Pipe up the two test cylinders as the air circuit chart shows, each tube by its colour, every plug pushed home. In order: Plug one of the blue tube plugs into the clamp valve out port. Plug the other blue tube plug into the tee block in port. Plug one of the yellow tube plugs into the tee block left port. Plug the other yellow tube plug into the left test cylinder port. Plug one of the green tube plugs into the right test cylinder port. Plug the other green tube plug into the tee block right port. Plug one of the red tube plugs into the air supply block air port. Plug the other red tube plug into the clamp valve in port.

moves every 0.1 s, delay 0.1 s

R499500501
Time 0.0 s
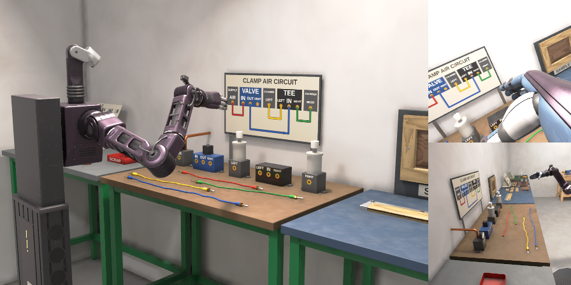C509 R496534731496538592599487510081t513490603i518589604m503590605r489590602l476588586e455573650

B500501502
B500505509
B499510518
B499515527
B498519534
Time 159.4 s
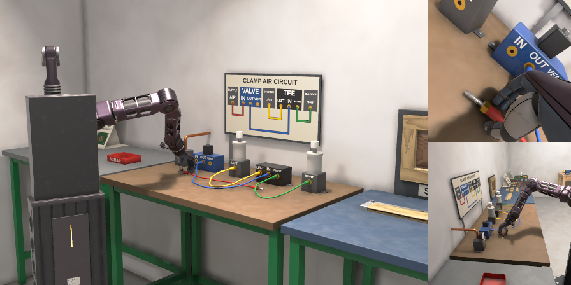C509 R462628854498600502569500572025t513521604i517558605m504559605r490559602l478560592e448536788

R501500498500500500500t502518493m500493498r500496500l499497500
R501500497500499500500t501507498i500493499m500497500r500496500l499497500
R501500497500499500500t501507498i500492498m500497500l499496500
Rt500508498i499491498m500496500r499497500
Rt500510497i499490497m500496499r499497500l498497500
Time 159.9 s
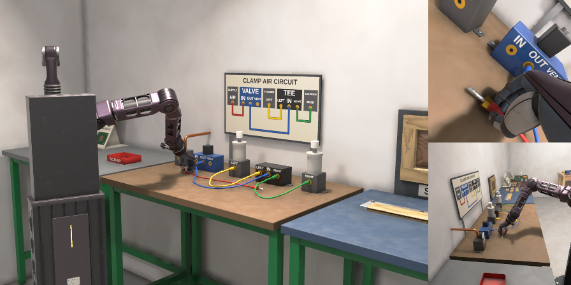C509 R463628853498600502568500573008t514533601i518555605m504553604r490553603l478554592e448536787

Rm500496499r500497499
Rt501511496i500490497m500496499r500497499l499498500
hold
Rm500496499r500497500
hold
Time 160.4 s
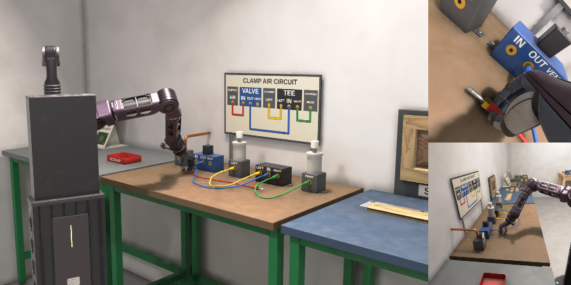C509 R463628853498600502568500573008t514532602i518554605m503552604r490551603l478551592e448536787

R499501499
R498500500
R491497506
R482493514502500499500t500513495i500490497r500497499l499499500
R473487518506500494500
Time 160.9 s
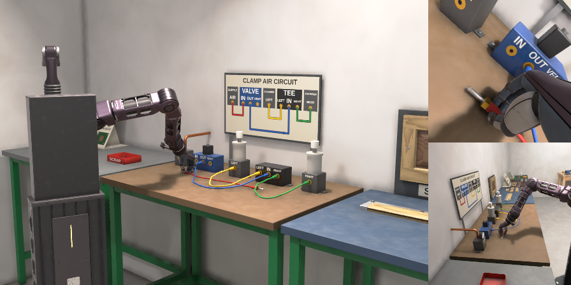C509 R462627854498600501568500573008t514532603i518553605m503551605r490550603l478550591e448536787

R468483518511500490500
R468483513514500487500
R472485509515500487500
R478487507513500489500
R484491505510500492500
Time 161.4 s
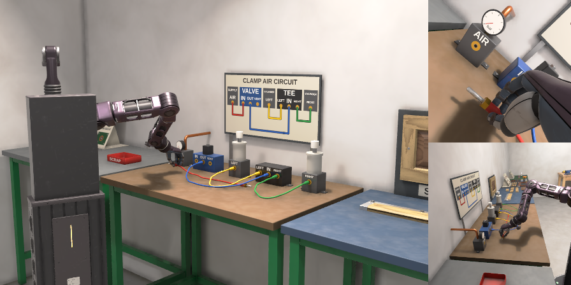C509 R448619862516596521566473570008t514532603i518553605m503551605r490550603l477549591e448541788

R491496502505500496500
hold
hold
hold
hold
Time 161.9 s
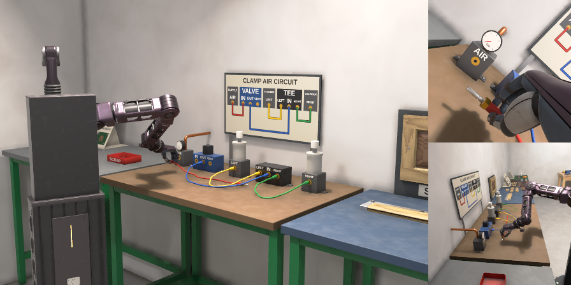C509 R444617864523593530564462567008t514532603i518553605m503551605r490550603l477549591e448543790

hold
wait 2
B502501499
B509504497
B519508493
R497500502 B528513489
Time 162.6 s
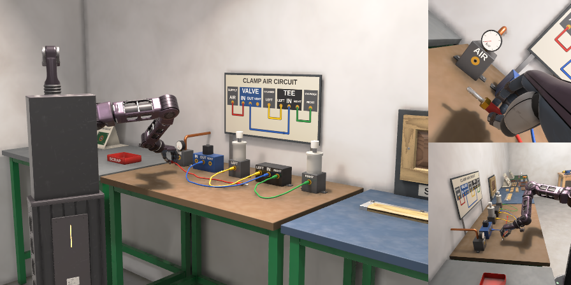C509 R444617864523593530564463567008t514532603i518553605m503551605r490550603l477549591e447543791

B537517486
B545520483
B551522481
B555524479
B559525477
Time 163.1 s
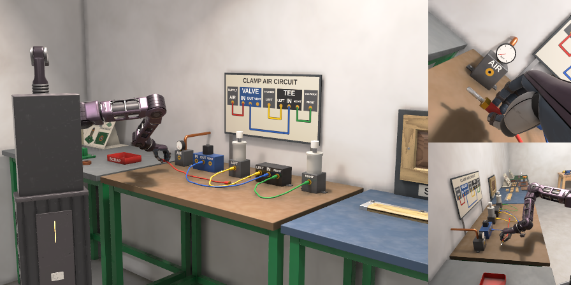C509 R432617873525593529568462563008t514532603i518553605m503551605r490550603l477549591e432543800

B560526477
B561526477
B559525478
B555524479
B549522481
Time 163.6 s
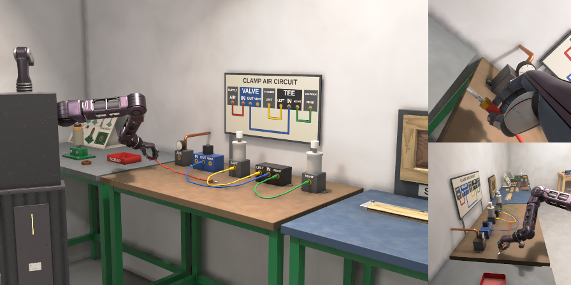C509 R416617888527593526573462557008t514532603i518553605m503551605r490550603l477549591e409543814

B543519483
B536516486
B527512490
B518508494
hold
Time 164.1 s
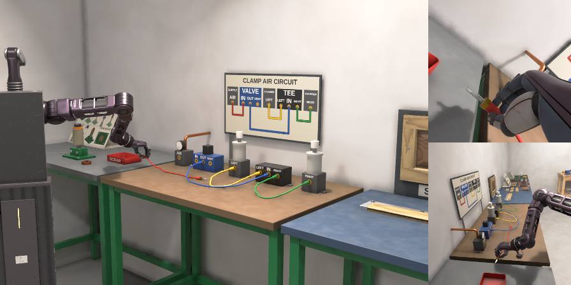C509 R406617899529593524576463553008t514532603i518553605m503551605r490550603l477549591e394543826

hold
hold
hold
hold
hold
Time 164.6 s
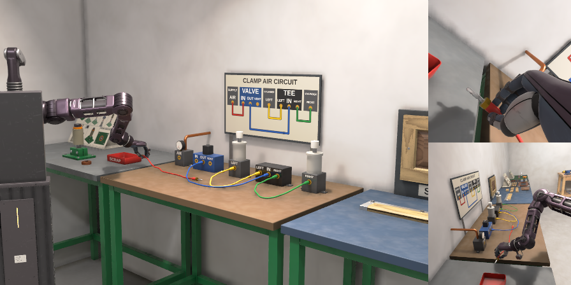C509 R405617899529593524576463552008t514532603i518553605m503551605r490550603l477549591e393543827

hold
hold
hold
hold
hold
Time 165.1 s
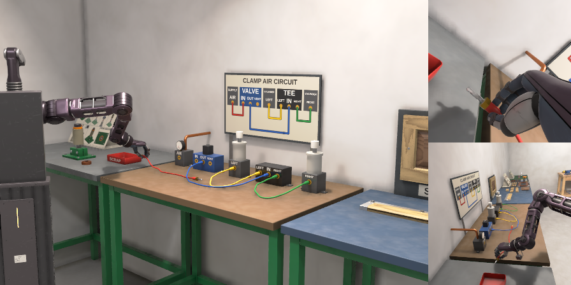C509 R405617900529593524576463552008t514532603i518553605m503551605r490549603l477549591e393543827

hold
R503497498500505503500
R508493496500510506500
R513491494500515508500
R516490492501519510500
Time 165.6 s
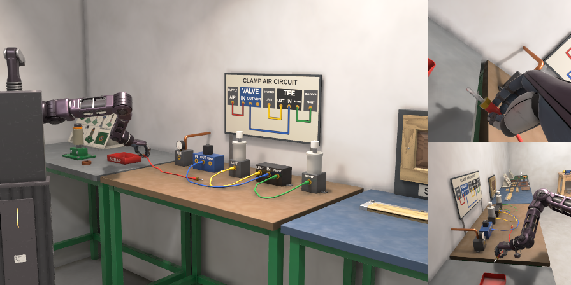C509 R407616899526594522582466547008t514532603i518553605m503551605r490549603l477549591e393542826

R517490491501521512500
R518491491501521513500
R517493492500522512500
R516496493500522512500
R515499493500522512500
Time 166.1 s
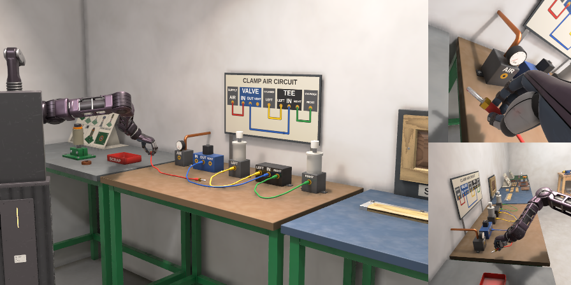C509 R416611894512598516598486511008t514532603i518553605m503551605r490549603l477549591e393541823

R515500493501522512500e500499507
R514501493501521512500e499493512
R514502493500521512500e499493516
R516504492500522512500e499497515
R519506491501522512500
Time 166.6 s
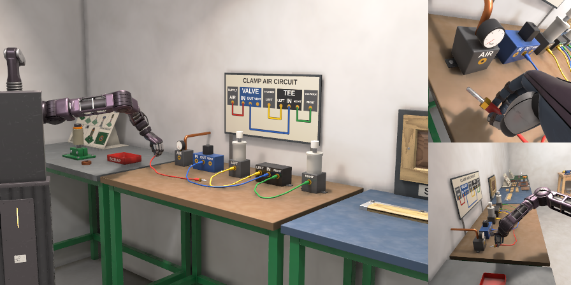C509 R424612890495599515595509471008t514532603i518553605m503551604r490550603l477549591e393540828

R521509490501520512500
R522510490501519511500
R519508492500515508500
R513506494500510505500
R506503496500506503500
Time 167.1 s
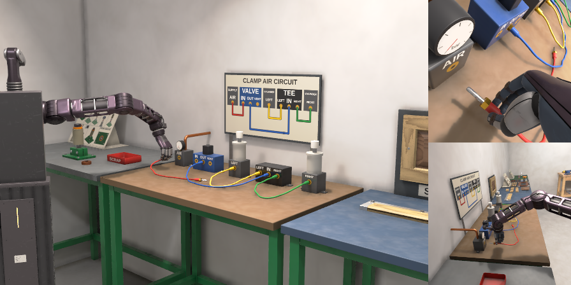C509 R435617885481596521575528440007t514532603i518553605m503551604r490549603l477549591e393543835

hold
hold
hold
R504499506500499499500
R508499512
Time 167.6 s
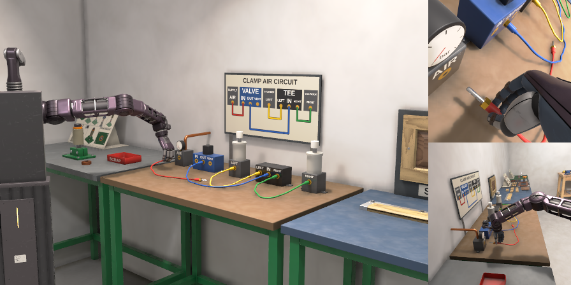C509 R437617885480595522571530436007t514532603i518553605m503551604r490549603l477549591e393545836

R508500515
R507500513500499499500
R506499509
R505499506
R504499506
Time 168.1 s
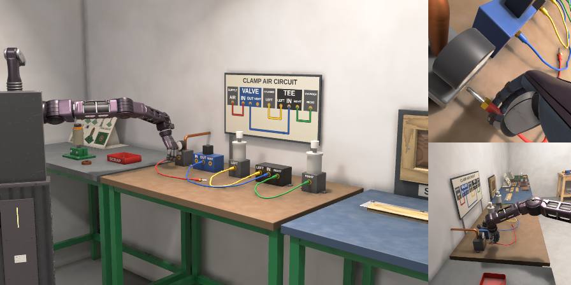C509 R442618891480596522572529437007t514532603i518553605m503551604r490549603l477549591e391549844

R504499507
R504500507
R504499506
R503499506
R502500506
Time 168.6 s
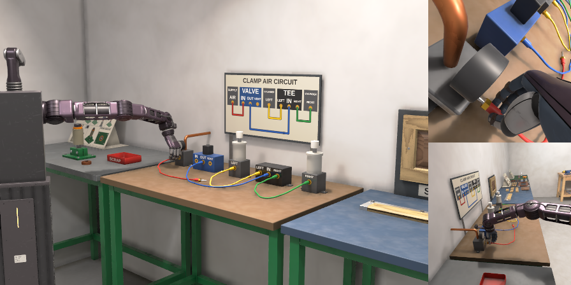C509 R444617894480596521572529437007t513532603i518553605m503551605r489549603l477549591e390553850

R502500505
R501499504
R501499503
hold
R500500502i499489497m501496498l500499500
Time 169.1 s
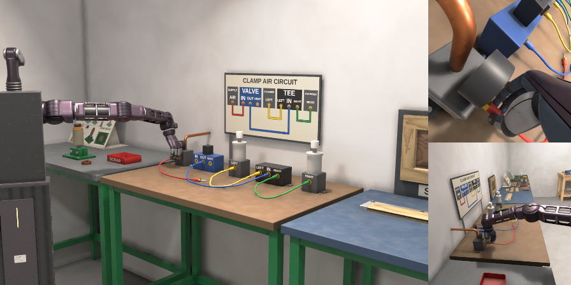C509 R445617895480596521572529437008t512532603i518553605m503551605r489549603l477549591e388555854

hold
hold
Rt502514495m500496499
R499499501501500499500t502509497i500493498m500498499r500500499l500502500
R499499499506502495500t501499500i500498499m500502500r500504500l500506500
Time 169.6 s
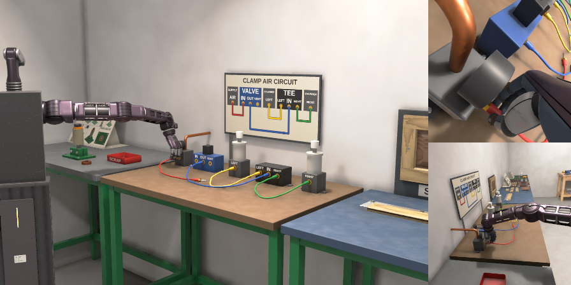C509 R445617895480596522572529437008t512532603i518553605m503551605r489549603l477548591e388555854

R498500498510504491500t500492501i500502500m500504500r500506500l500508500
R496500497513505489500t500492501i500503500m500504500r500506500l500507500
R495500497513505488500t500493501
R494500496513505489500t500497500
R495500497514505489500
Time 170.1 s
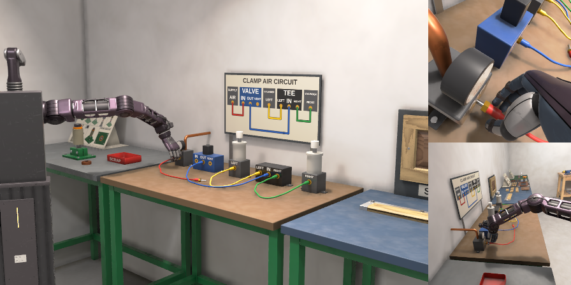C509 R445618895500591541573528437020t512523604i518556605m503556605r489556602l477557591e392546840

R496500497514505489500
R496501497513505489500
R496501497513505489500
R496501498513504490500e501503487
R497500499508503494500e501506490
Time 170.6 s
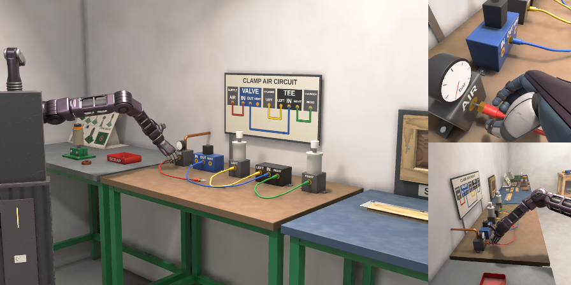C509 R445618894521576561573529438021t512523604i518556605m503556605r489556602l477558591e393541832

hold
hold
hold
hold
hold
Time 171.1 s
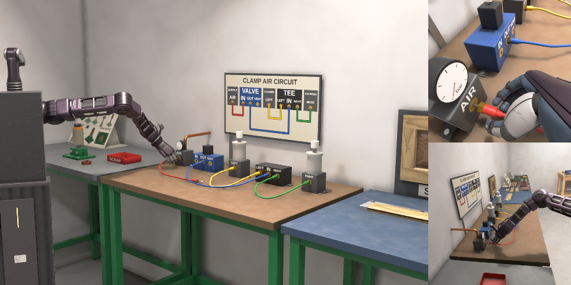C509 R444618894525573564573529438021t512522604i518556605m503556605r489556602l477558591e393542829

hold
hold
Rt500504500i500496500m500496500r500494500l500495500
hold
Ri500495500m500496500r500494500l500495500
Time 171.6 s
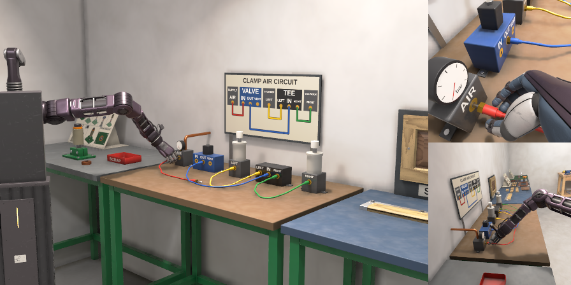C509 R444618894525573564573529438017t512524604i518554605m503554605r489553602l477555592e393542829

Rt500503500i500499500m500496500r500494500l500495500
Rm500496501r500494500l500495500
Rt500503501i500501500m500496501r500494500l500495500
Rt500503501m500495500r500496500l500495500
Rt500504500m501498499l500496500
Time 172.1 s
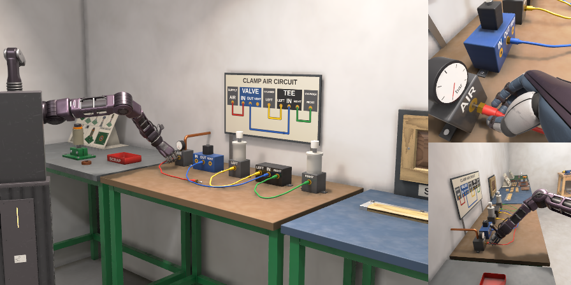C509 R444618893525573564573529438010t513528605i518553606m503549606r489544603l477547592e393542829

Rt501507498i500496499m501496498r500500499l500499500
Rt503526488i499486495m501491496
Rt506539474i499477489m501486492r500501500
Rt506538475m501486493
R498500501t505536476
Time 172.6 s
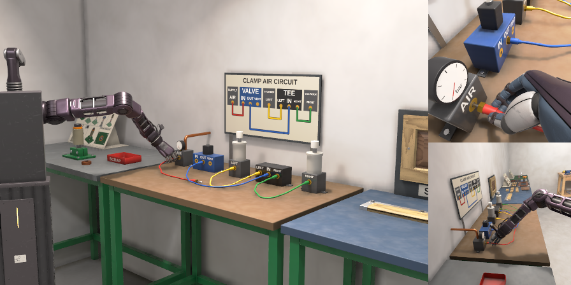C509 R444618893525573564573529438005t514533604i517552605m505549606r489544602l476545592e393542829

Rt506539471i500475488m498484492r500499500
R499500502t507543465i500472485m498482490l500499500
R500499503t507545460i499470483m498480489
R501499506
R503500508i498469482r500499500
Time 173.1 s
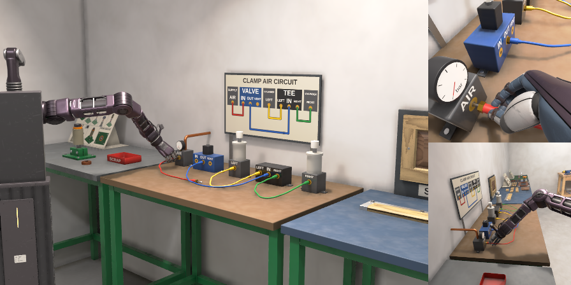C509 R444618894525573564573529438000t517539601i518551605m503548606r489543602l476545592e393542829

R504502510t505540464i498470483l501498500
R505503512
R506503513t506540463i498470483m503478487r500498500
R505503511
hold
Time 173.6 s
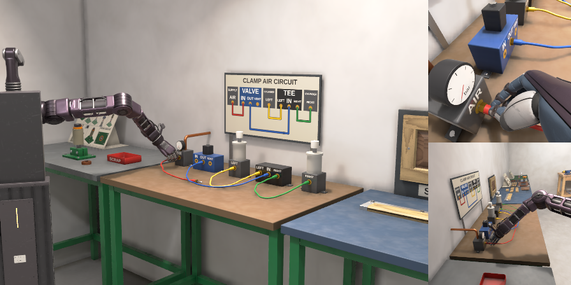C509 R446617896526573564573529438000t517539601i518550605m502549607r489543603l476543592e393544832

R501503507
R501503508
R503503511
R506503512501499500500
R508503513
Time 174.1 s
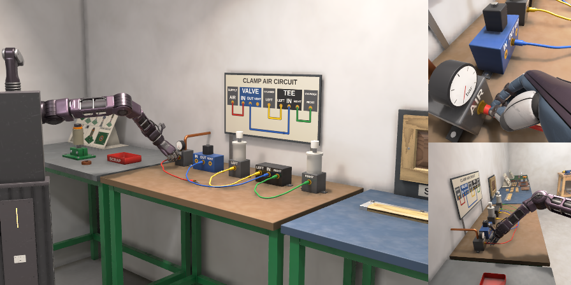C509 R446617896526573564573529438000t517539601i518550605m502549607r489542603l476543592e393544833

R509503513
hold
hold
R505503508i498470483
R502503504t504533475i499477488m503484491r500502500l500503500
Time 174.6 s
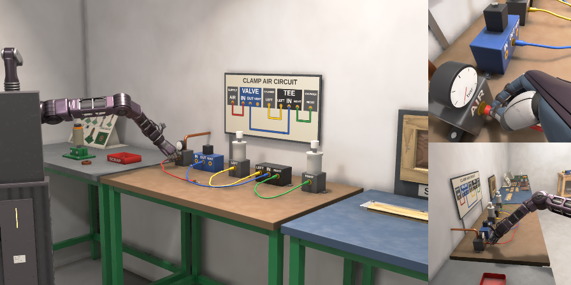C509 R446617896525573564573529438000t516539601i518550605m502549607r489542603l476543592e393545833

R500503502t499511494i499493497m501498497r500509500l499509501
R499503501t496485503i500507500m501509499r500517500l500515500
R499502501t496479503i500510500m501510498r500512499
R498500500t496478503i500511501m501509499r501508499
R495493494i500506501m501504499l501505500
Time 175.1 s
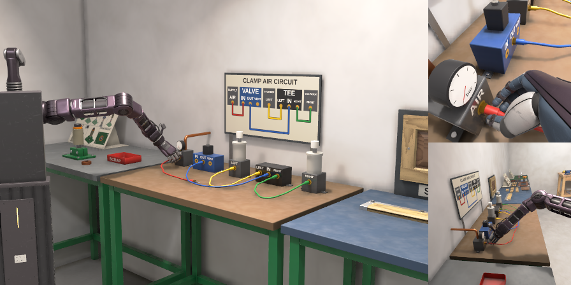C509 R447618896525572565573530439021t513524604i518557605m503558606r489557602l476557592e393543832

R492484486t499497500i500501500m501500500
R490477481t500502500i500498500m500499500r500501500
R490474477
R490474477i500499500e496487470
R490475479e495493467
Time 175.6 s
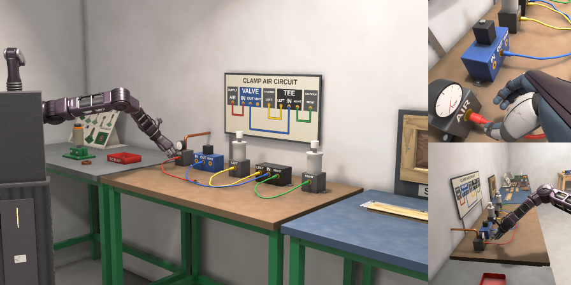C509 R443608887525572565573529438028t512519605i518559605m503559605r489559602l477561592e392537821

R492480483e495496474
R494486488e496496484
R496492494
hold
hold
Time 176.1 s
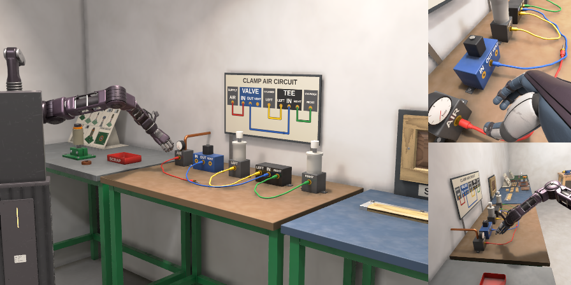C509 R440600880525572565573530439028t512519605i518559605m503559605r489559602l477561592e390534809

hold
hold
hold
Ri500502500
Rt500493501i501509502m500505501r500496498l500499499
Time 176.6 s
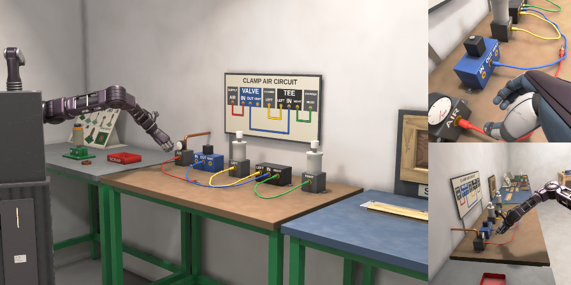C509 R440600880525572565573530439028t512519605i518559605m503559605r489559602l477561592e390534809

Rt500483501i501519501m501515501r501482488l502488496
Rt500475499i502524499m501524501r502474470l505475484
Rt500478497i502520497m502524499r502481462l505475469
Rr501493469l504486465
Rr500500487l501496479
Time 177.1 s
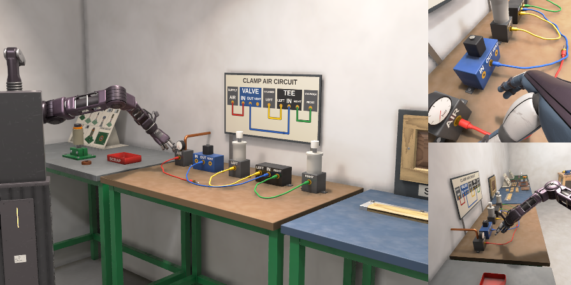C509 R440600880525572565573530439080t512493604i520587605m505586606r491533566l483533567e390534809

Rr500500497l500500492
Rr500500498
Rl500500498
hold
hold
Rr500501499l500500499
hold
hold
Rl500501499
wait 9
R496500499497495497500t500505502i500496501m500496500
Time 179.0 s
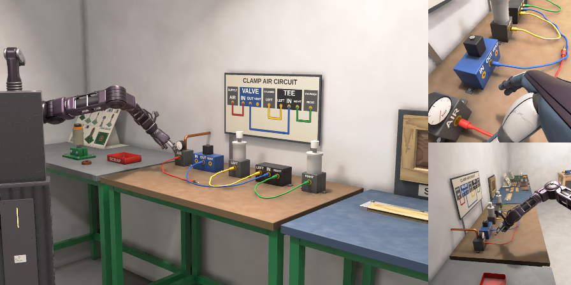C509 R440600880525572565573530439081t512490603i520589604m505589605r492534556l482533550e390534809

R494501498493489494500t500518502i500485501m500488500
R491501496490484492500i500485501m500488500
R489502495488480490500i500488500m500488500
R488503495487478489500t500508499i500489500m500488500
R488503495486477488500t500511500i500488500m500488500
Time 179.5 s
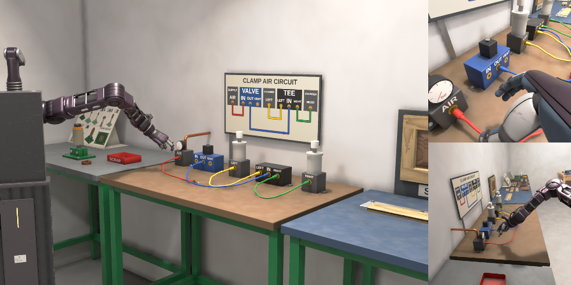C509 R436601878519579558590510457053t512508605i520572605m505574605r492534556l482533550e388531807

R487503495486476488500t500511500i500489500m500488500
R487504494486476488500t500504500i500494500m500495500
R487505494486476488500t500503500m500495500
R488505495486476488500t501506499i499496499m500496499
R487505495486476488500t502523493i498488497m500489496r500500498l501500498
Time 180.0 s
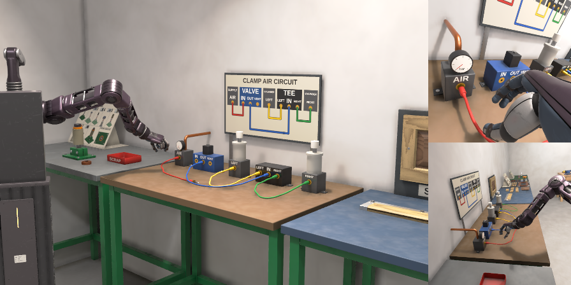C509 R430604874515589543598482502030t512518605i520560606m505561605r492534556l482533550e386527804

R486506495486476488500t501509498i499495499m500495499r500500499l501500500
R487506495485476488500t500493501i501504501m500502501r500500501
R487506495485477489500r500500501l500500501
R487507494486477488500t499491502m500504501
R487507495487477488500
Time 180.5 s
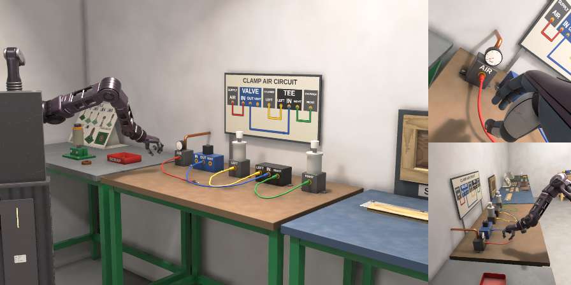C509 R424607870520594526581469550024t513521604i520558605m505558605r492534555l482533550e385525802

R487508495487477489500i500501500e499497501
R488507495488480491500e499495503
R490505497490484492500e499497500
R493503498493489494500e500499500
R496502499496494497500
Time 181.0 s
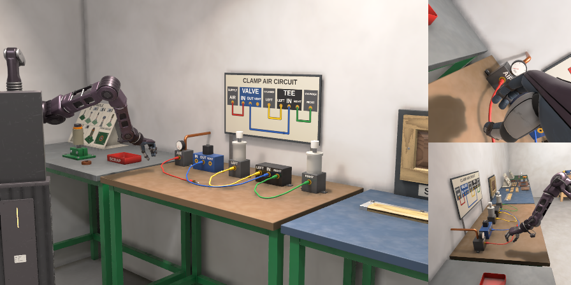C509 R419611867530594515551471581027t512519604i520559605m505559605r492534555l482533550e384524801

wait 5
R498499501
hold
hold
hold
B497498495
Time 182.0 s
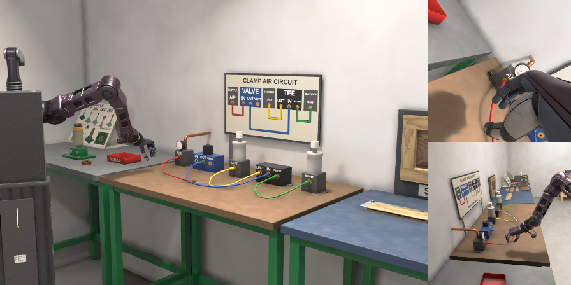C509 R418611867531594514548472583027t512519604i520559605m505559605r492534555l482533550e384523802

B490493482
B480486464
B471480450
B466477441
B467477441
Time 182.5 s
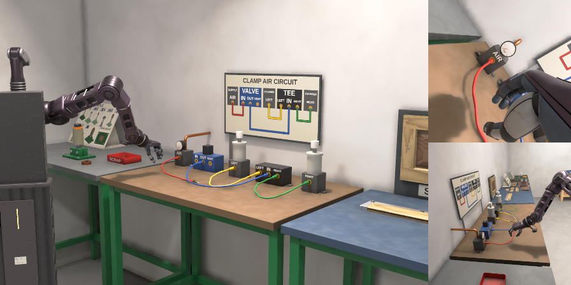C509 R431611849532594511556472578027t512519604i520559605m505559605r492534555l482533550e391523786

B472481450
B480486465
B491494483
hold
hold
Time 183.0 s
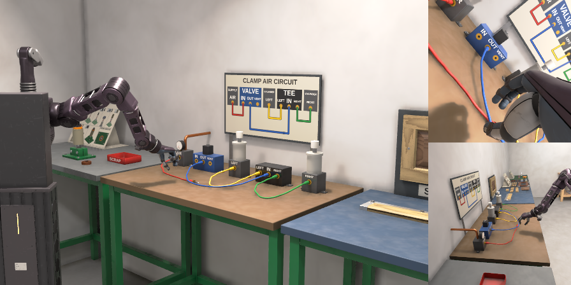C509 R450611812533594506568471568027t512519604i520559605m505559605r492534555l482533550e400523758

hold
hold
hold
hold
hold
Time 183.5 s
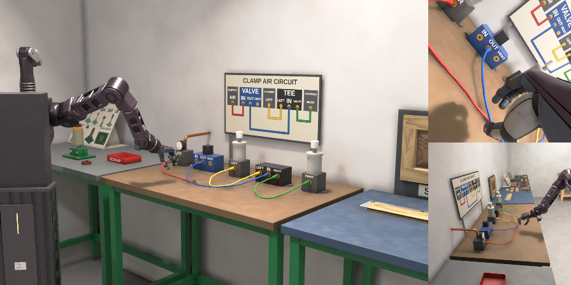C509 R449611813534594506567472568027t512519604i520559605m505559605r492534555l482533550e400523759

R502503511499501504500t500502500i500498500m500498500
R507508521498502510500t501510498i499495499m500496499r500500499
R511513531496503515500t500502500i500499500m500500501r500500501
R512516536496503517500t500499500m500500501r500500501
R510520534497503516500
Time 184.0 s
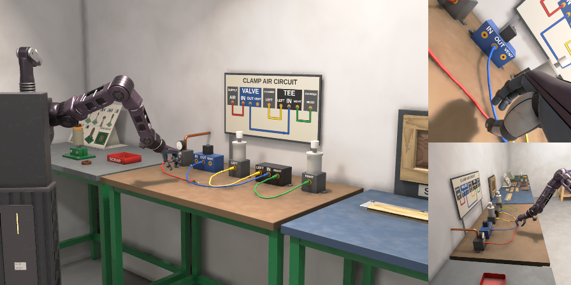C509 R452615821521598502572483567019t513525604i520556605m505557605r492534555l482533550e405522770

R507522527498503513500
R503522516499502507500
R501519506r500500499
R499511501500500500500
hold
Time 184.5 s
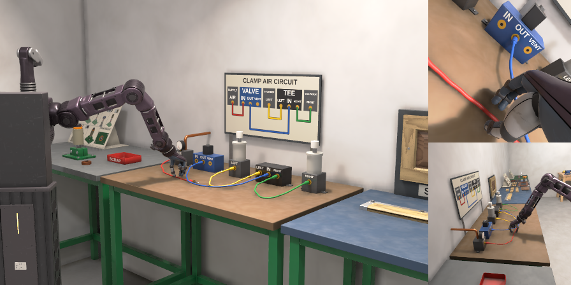C509 R455627832502600498577500564023t513521604i520558605m505557606r492534556l482533550e413528787

hold
hold
Rt500504500i500495500m500494499
hold
Rt500504500i500495500m500495500
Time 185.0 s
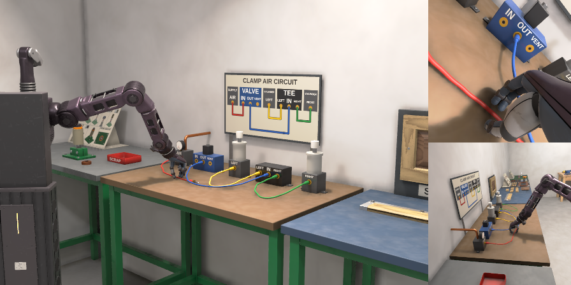C509 R455627832502600498576500564019t513523604i520555605m505554605r492534555l482533550e413528788

Rt500503500i500495500m500496500
Rt500503500i500495500m500495500
Rt500503500i500495500
Rt500503500i500497500m500498500
Rt500504500
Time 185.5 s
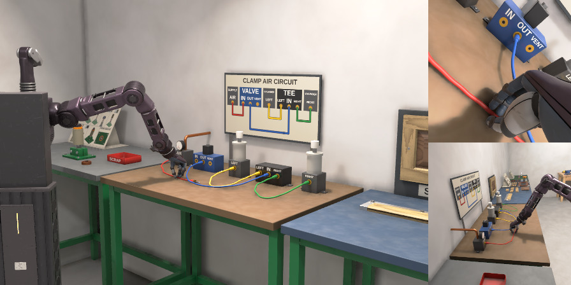C509 R455627832502600498576500564007t513528604i520548606m505547605r492534555l482533550e413528787

Rt500502499i499498499m500499499
Rt500506498i499495498m500496498r500500499l500500499
Rt500499500i500499500m500501500r500500501l500499500
Rt500503500i500499500m500499500r500500499
Rt501507498i499497499m500498499r500500498l500500498
Rt501511496i499495498m499495498l501500498
Rr500500498l501501498
Rt501510497i499495498r500500498l501501498
